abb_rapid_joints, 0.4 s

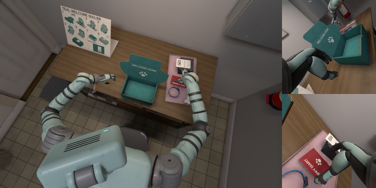R joints 50 45 -33 75 65 -75 48, 632 -285 914, -1 1 -100, 100 3 -1, 81, tips 13 -12 101, 18 90 102, 3 94 102. L joints 19 50 -14 119 82 -68 11, 459 200 951, 18 -19 -97, -68 69 -26, 35, tips 13 -15 105, 18 -63 105, 3 -64 105. Torso joints 282. Base. Camera 140 -92 1797, 31 7 -95, 26 -97 1
T_ROB_R: MoveAbsJ [50.0,44.6,-33.0,75.3,64.6,-75.1,47.8], vmax, fine, tool0;
T_ROB_R: g_MoveTo 80.6;
T_ROB_R: Set_thumb [12.8,-11.6,101.4];
T_ROB_R: Set_index [17.6,90.2,102.3];
T_ROB_R: Set_middle [3.3,94.0,101.9];
T_ROB_L: MoveAbsJ [19.3,50.3,-14.1,119.1,81.6,-67.9,11.1], vmax, fine, tool0;
T_ROB_L: g_MoveTo 35.4;
T_ROB_L: Set_thumb [12.7,-15.4,104.6];
T_ROB_L: Set_index [18.0,-63.4,105.4];
T_ROB_L: Set_middle [3.5,-63.5,105.1];
Set_torso [282.0];
Set_base [0.0,0.0,0.0];

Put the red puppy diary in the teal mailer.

T_ROB_R: MoveAbsJ [50.6,39.7,-34.7,65.5,56.4,-68.4,48.7], vmax, fine, tool0;
T_ROB_R: Set_thumb [12.8,-18.2,98.7];
T_ROB_R: Set_index [17.7,97.1,99.1];
T_ROB_R: Set_middle [3.2,98.1,100.8];
T_ROB_L: MoveAbsJ [19.2,50.3,-14.0,119.2,81.7,-67.9,11.1], vmax, fine, tool0;
T_ROB_L: g_MoveTo 35.2;
T_ROB_L: Set_thumb [12.5,-15.3,104.6];
T_ROB_L: Set_index [18.2,-63.4,105.7];
T_ROB_L: Set_middle [3.9,-63.0,105.5];
Set_base [0.0,-0.1,0.0];
